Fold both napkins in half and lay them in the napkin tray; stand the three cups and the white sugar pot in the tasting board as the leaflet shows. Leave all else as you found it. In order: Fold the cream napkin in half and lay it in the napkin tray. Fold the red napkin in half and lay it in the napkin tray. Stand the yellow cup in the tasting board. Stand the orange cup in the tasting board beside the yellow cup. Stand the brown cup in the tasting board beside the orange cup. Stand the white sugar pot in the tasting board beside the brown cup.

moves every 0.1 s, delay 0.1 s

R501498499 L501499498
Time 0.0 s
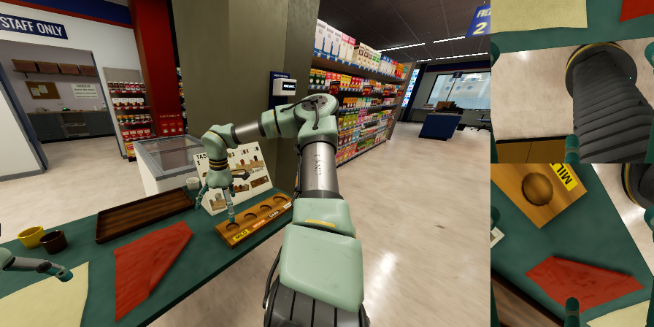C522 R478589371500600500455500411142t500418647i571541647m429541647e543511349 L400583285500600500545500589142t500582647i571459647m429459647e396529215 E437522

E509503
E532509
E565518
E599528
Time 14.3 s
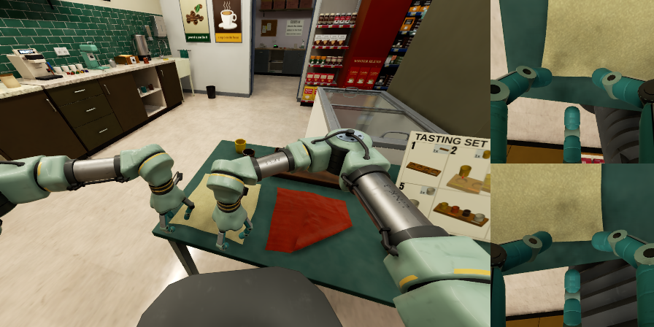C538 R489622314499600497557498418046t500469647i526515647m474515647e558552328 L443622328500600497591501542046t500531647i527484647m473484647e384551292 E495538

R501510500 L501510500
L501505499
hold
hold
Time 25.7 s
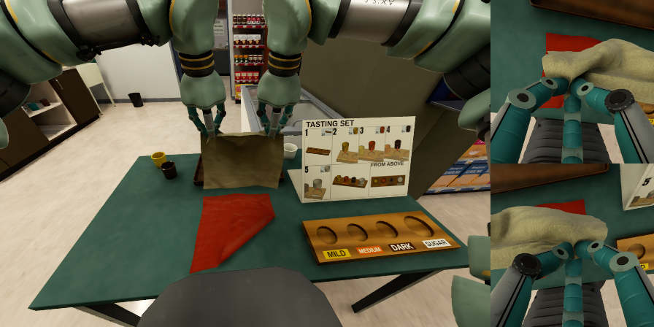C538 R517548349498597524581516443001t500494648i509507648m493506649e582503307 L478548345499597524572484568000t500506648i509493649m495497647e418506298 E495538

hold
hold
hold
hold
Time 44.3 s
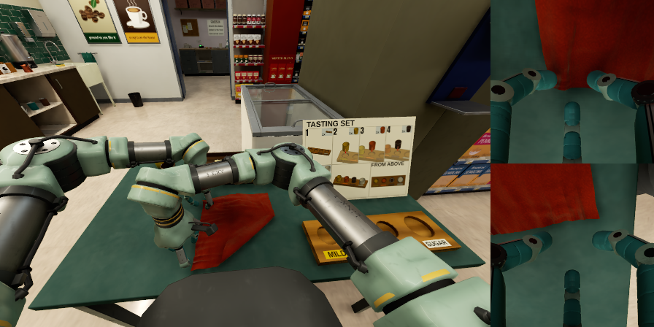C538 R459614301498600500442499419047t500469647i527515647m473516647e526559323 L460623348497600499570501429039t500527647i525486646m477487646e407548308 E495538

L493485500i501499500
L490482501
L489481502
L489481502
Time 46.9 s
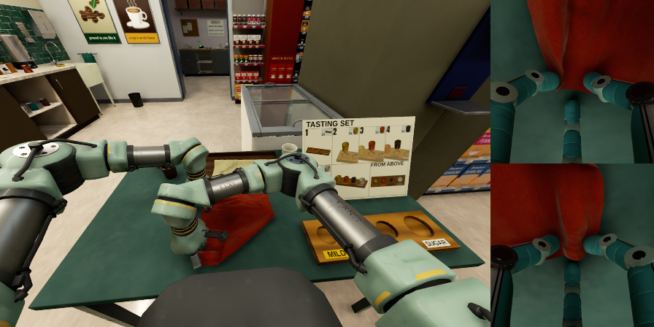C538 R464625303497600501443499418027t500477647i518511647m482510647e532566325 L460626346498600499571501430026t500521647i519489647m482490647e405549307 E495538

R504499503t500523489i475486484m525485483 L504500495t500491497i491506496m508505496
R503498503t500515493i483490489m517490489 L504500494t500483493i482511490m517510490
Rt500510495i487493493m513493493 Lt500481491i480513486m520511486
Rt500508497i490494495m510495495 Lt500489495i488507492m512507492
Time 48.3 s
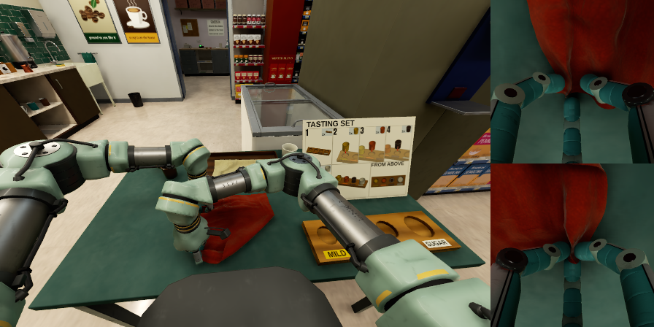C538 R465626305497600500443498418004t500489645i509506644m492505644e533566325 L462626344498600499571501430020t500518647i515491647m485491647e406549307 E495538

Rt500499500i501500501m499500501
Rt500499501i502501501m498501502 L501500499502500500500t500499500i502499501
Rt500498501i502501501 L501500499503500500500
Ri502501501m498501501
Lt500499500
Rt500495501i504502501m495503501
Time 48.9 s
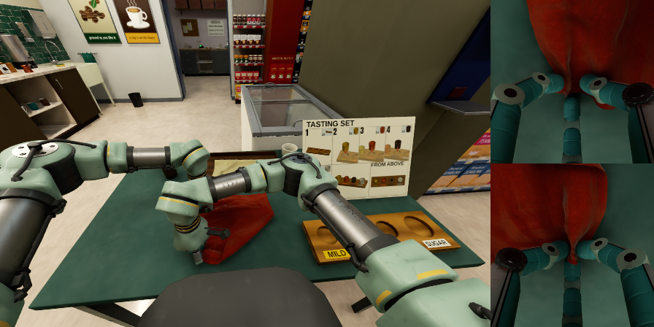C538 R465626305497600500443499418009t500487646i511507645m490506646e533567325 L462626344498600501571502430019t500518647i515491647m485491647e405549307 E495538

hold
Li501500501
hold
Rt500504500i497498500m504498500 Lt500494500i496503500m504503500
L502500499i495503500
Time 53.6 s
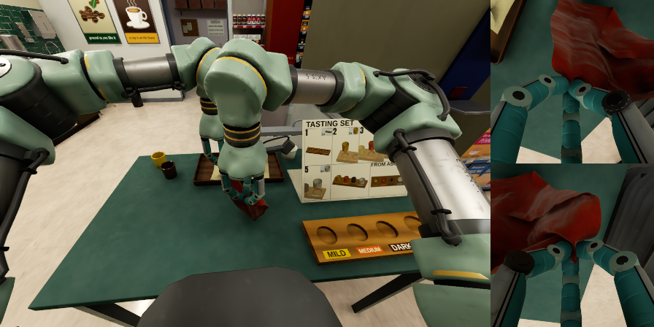C538 R501569311503600502479503402000t500491647i508505648m495501647e566523322 L483569344503600502593498463000t500504648i510494647m494495648e422517305 E495538

R523459516503476496500 L499459500503477496500
R522462518503477496500 L499462499503477496500
R519466519503476497500 L498466499503477497500
R516473521503477497500 L495474499503477497500
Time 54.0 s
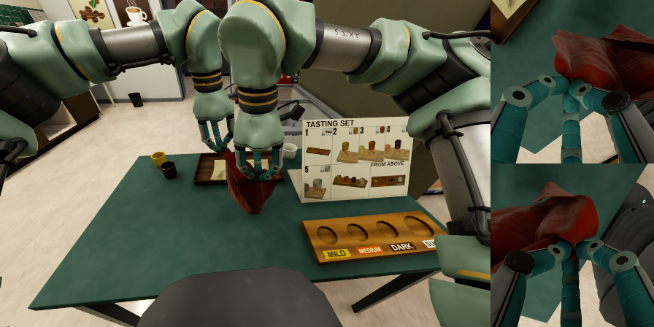C538 R508557317506600506504506400000t500491647i508506648m495501647e573511315 L483557344507600506599494487000t500504648i511494647m494495648e422511302 E495538

R511481522504477497500 L492481499503477497500e494496496
R508487524504477497500 L489488500503477498500e490501497
R505492525504476497500 L488492500504477498500
R503494526504476497500 L488494500504477498500
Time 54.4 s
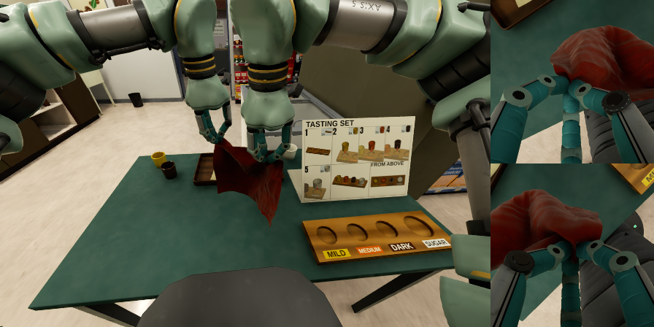C538 R512551324507599511529509405000t500491647i508506648m495501647e576505311 L481551345507599511599492511000t500504648i511494647m494495648e420508300 E495538

R502495526504476498500 L489495500504476498500t500488494
R501495527504477498500 L490495499504477498500
R501495527505477499500 L491495499504477499500
R500495527505477499500 L492495499504477499500
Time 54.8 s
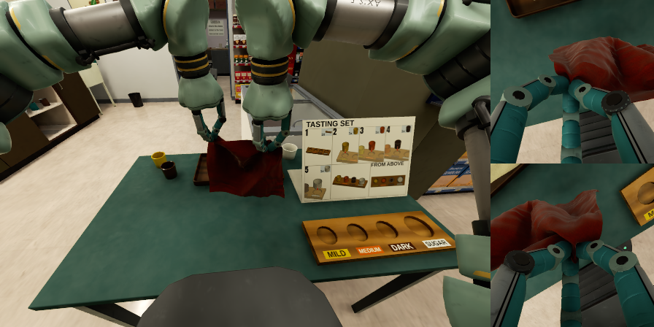C538 R512550333506598516552511415000t500491647i508506648m495501647e577504310 L477550345506598517593489535000t500504648i511494647m494495648e416508299 E495538

R499495527505477499500 L493495499504477499500
R499496527504477499500 L494495499504477499500
R498496526504479500500 L495496498503479499500
R498496521503482500500 L496496498503482500500
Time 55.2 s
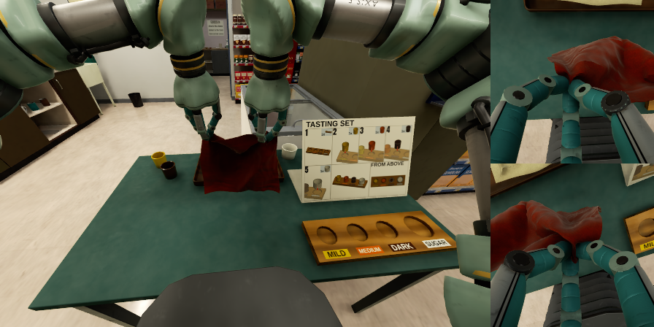C538 R512549342502598522571514431000t500491647i508506648m495501647e577504310 L475549345502598522581486556000t500504648i511494647m494495648e415507298 E495538

R499497516503486500500 L497497498502486500500
hold
R500498504
hold
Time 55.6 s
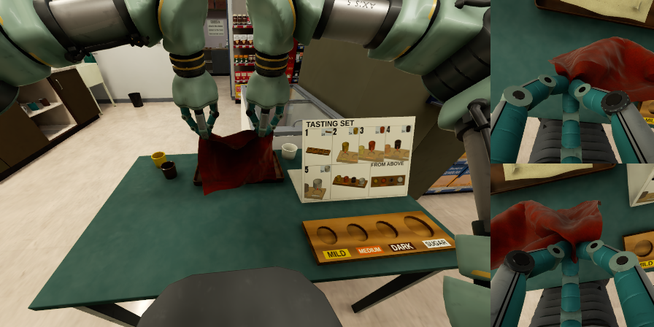C538 R511548347499597524580516442000t500491647i508506648m495501647e577504310 L474548345499597524573485567000t500504648i511494647m494495648e415506297 E495538

hold
hold
hold
hold
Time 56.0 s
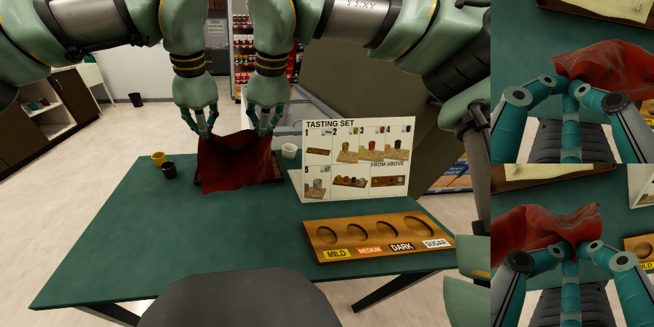C538 R511548348498597525581516443000t500491647i508506648m495501647e577504310 L474548345498597524572485568000t500504648i511494647m494495648e415506297 E495538

R499499498 L499499499
R498499498 L498499498
hold
R499499498
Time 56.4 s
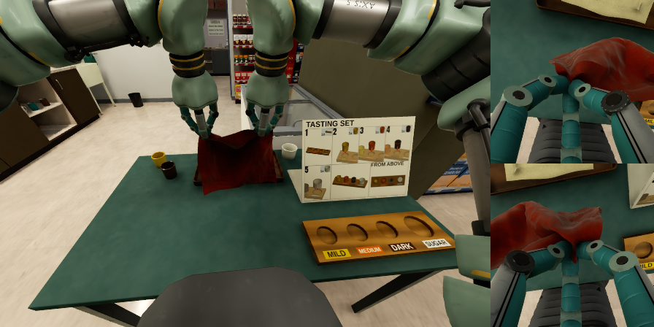C538 R511548347498597525581516443000t500491647i508506648m495501647e577504310 L474548345498597524572485567000t500504648i511494647m494495648e415506297 E495538

hold
hold
hold
hold
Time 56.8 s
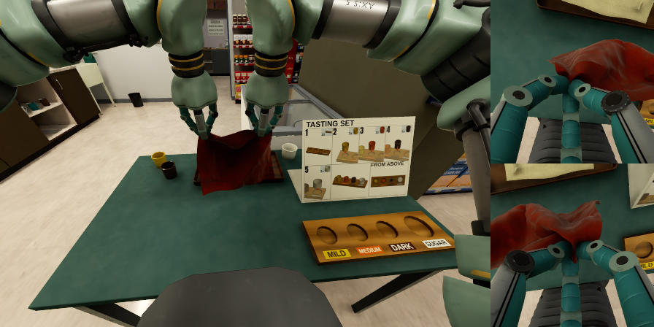C538 R511548347498597525581516443000t500491647i508506648m495501647e577504310 L473548345498597524572485567000t500504648i511494647m494495648e415506297 E495538

hold
L500499499
hold
hold
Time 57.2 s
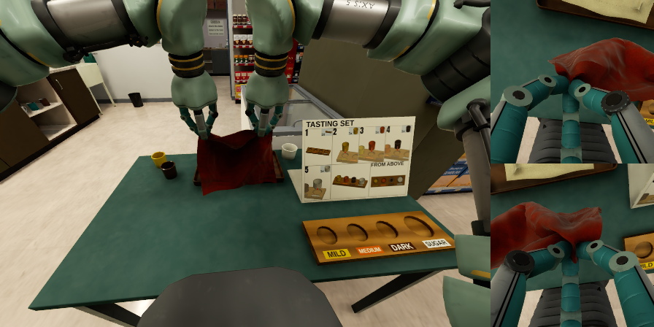C538 R511548347498597525581516443000t500491647i508506648m495501647e577504310 L473548345498597524572485567000t500504648i511494647m494495648e415506297 E495538

hold
hold
hold
hold
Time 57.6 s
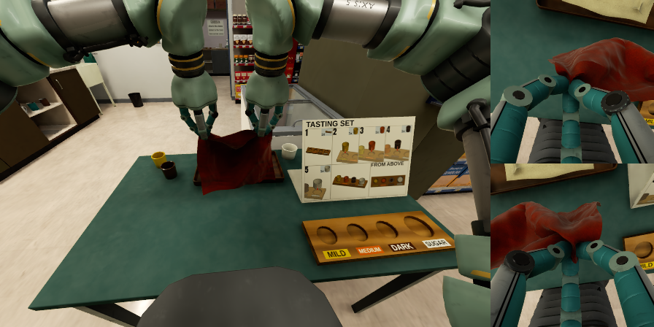C538 R511548347498597525581516443000t500491647i508506648m495501647e577504310 L473548345498597524572485567000t500504648i511494647m494495648e415506297 E495538

hold
hold
hold
hold
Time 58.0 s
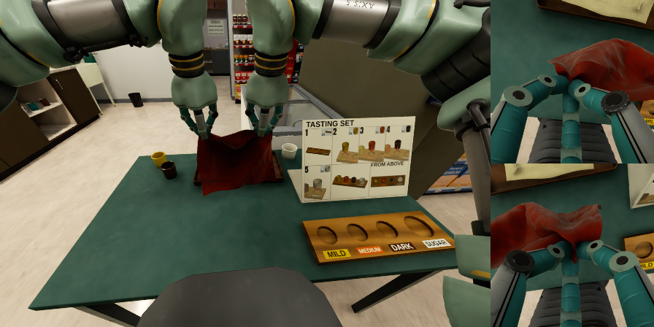C538 R511548347498597525581516443000t500491647i508506648m495501647e577504310 L473548345498597524572485567000t500504648i511494647m494495648e415506297 E495538

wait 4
R500509503 L499509503
R501520508 L498520508501500500500
R502534514 L496534514
R502544520501500500500 L495544519501500500500
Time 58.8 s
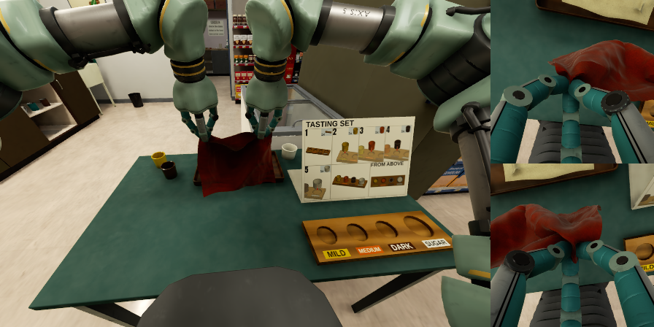C538 R511553350498597525581516443000t500491647i508506648m495501647e577507312 L473553347498597524572484567000t500504648i511494647m494495648e414509299 E495538

R502550524e503537519 L495549523502500500500
R502550527502500500500 L495550526
R502543533504500500500 L495544532504500500500
R501534539506500501500 L495535539506500500500
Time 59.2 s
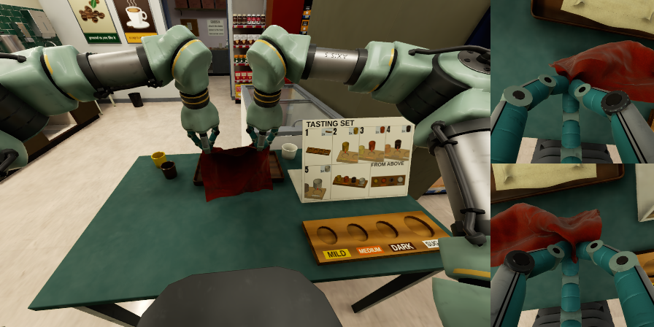C538 R511568358498597526581517443000t500491647i508506648m495501647e578518317 L471568355498597526572483567000t500504648i511494647m494495648e413519303 E495538

R499523544507500501500 L495523545508500500500
R498514547508499501500 L496513548509500501500
R498507549509500500500 L496507549509500501500
R498505550510500500500 L497505550510500501500
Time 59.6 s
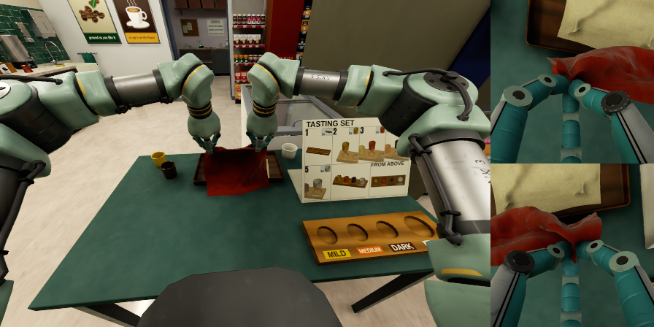C538 R511574370497595532580521445000t500491647i508506648m495501647e576522320 L470574368498594533572479566000t500504648i511494647m494495648e414524306 E495538

R498507550511500500500 L496507550510500500500
R497511550511500501500 L496511550511500500500
R497516549511500501500 L497516548511500501500
R497521547511500501500 L497521546511500501500
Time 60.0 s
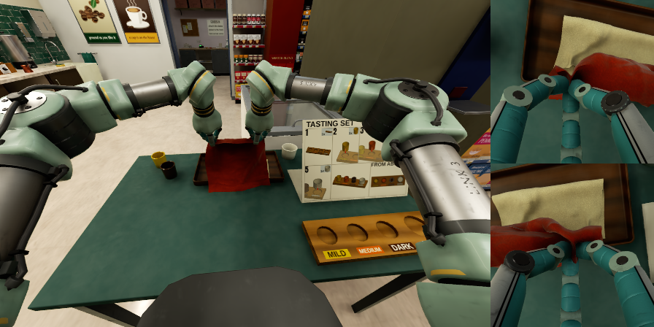C538 R510578388497590543580528447000t500491647i508506648m495501647e570528323 L469578386497590543572472563000t500504648i511494647m494495648e421530310 E495538

R498525544511500500500 L498525544510500501500
R498527541510500500500 L497527542510500500500
R498528538509500500500 L498528539509500500500
R498527537508500500500 L497527537508500500500
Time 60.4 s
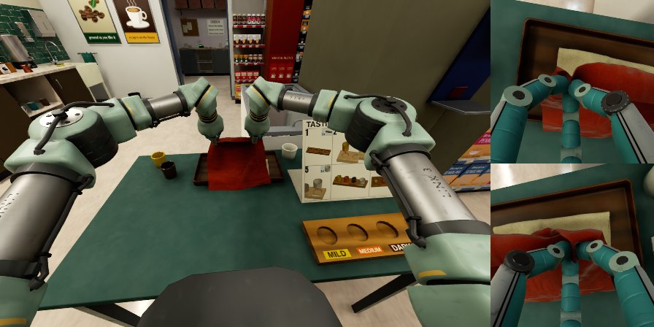C538 R509585401497586551580533450000t500491647i508506648m495501647e566534325 L468585398497586551573467560000t500504648i511494647m494495648e425536312 E495538

R498524535507500501500 L498524534507500501500
R498520533506500501500 L497520533506500501500
R499516530506500501500 L498517529506500501500
R499514524505500500500 L498514524506500500500
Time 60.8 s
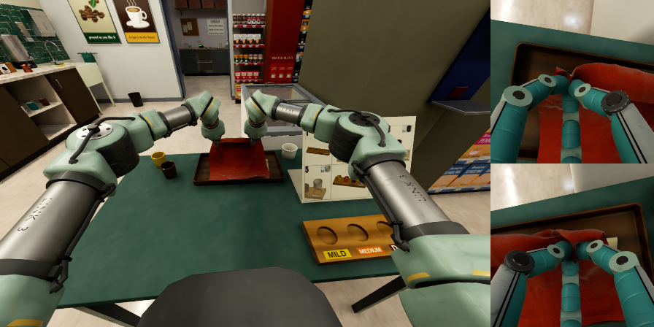C538 R508592412496582557580537452000t500491647i508506648m495501647e560542327 L467592410496582557573463558000t500504648i511494647m494495648e431544315 E495538

R500512509502500500500 L499512508502500500500
R500511491496500499500 L499511492496500500500
R502511476491500499500 L500511476491500499500
R503512467487500499500 L501512467487499499500
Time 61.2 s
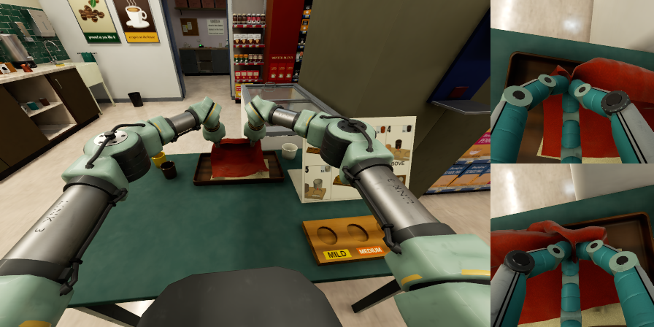C538 R508597415496582557580537453000t500491647i508506648m495501647e556546327 L467597413496582557573463558000t500504648i511494647m494495648e436548316 E495538

R504516464486500499500 L501515463485500499500
R504519464485500499500 L501519463484500499500
R504523466484500499500 L499523465484500499500
R505526469484500499500 L498526468485500499500
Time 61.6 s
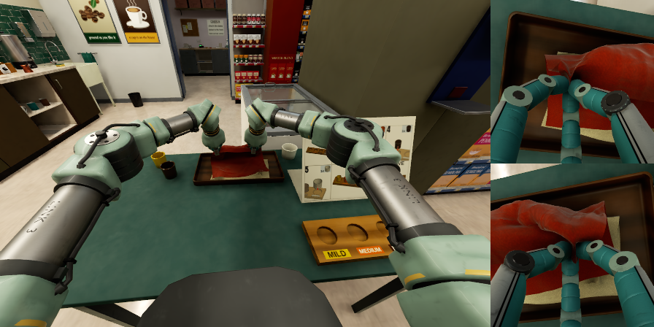C538 R509603404497590543580527447000t500491647i508506648m495501647e560546327 L467603401497591542572473563000t500504648i511494647m494495648e431548316 E495538

R505527473485500499500 L497526472485500499500
R506526476486500499500 L497526476486500499500
R506523481487500500500 L496524480487500499500
R507521484489500500500 L496522484489500500500
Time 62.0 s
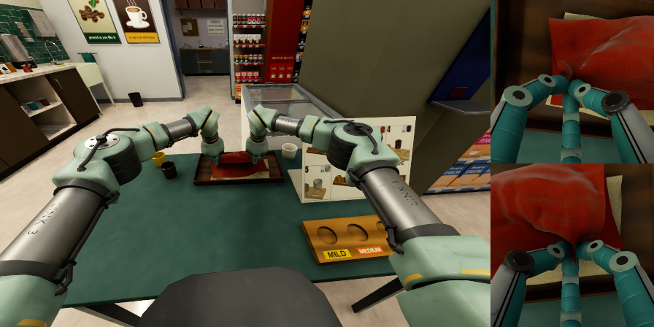C538 R511611396498595530581519444000t500491647i508506648m495501647e561548328 L467611394498595530572480567000t500504648i511494647m494495648e430550315 E495538

R506518487490500500500 L495518487490500500500
R506516489491500499500 L495515489492500500500
R505510493 L496510492494500500500
R504505496 L496505494t500488493
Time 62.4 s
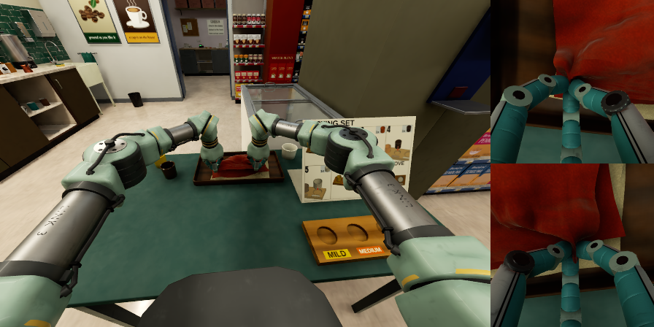C538 R512617392498598519581513443000t500491647i508506648m495501647e560551328 L466617390499598520572487568000t500504648i511494648m494495648e432553316 E495538

hold
hold
Lm513509491
R502498499
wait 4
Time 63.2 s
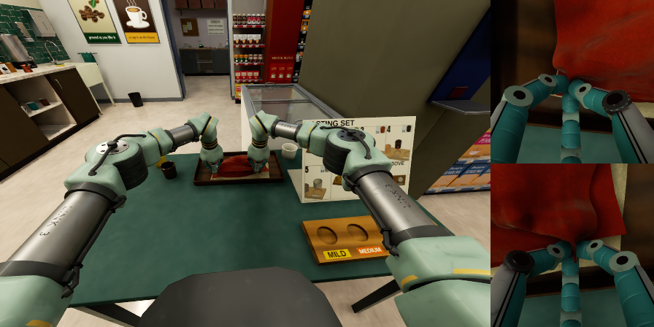C538 R512618392498598517581511442000t500491647i508506648m495501646e559552328 L466618389499598517572489568000t500504648i511494648m495495648e433553316 E495538

R502496500t500506496i491494494m507498495 L498496499t500493495i489505493m508507493
R502493500t500496498i502500497m496505498 L498494499t500508499i499500497m497500497
R502490500t500488499i510505499m486510500 L498490499t500517499i508495499m487494499
R502485499t500486500i513507500m484511501 L498485499i510493499m485492500
R500480499m487509502 L500480498t500513500
R500473498t500495500i506503500m494504501 L500473498
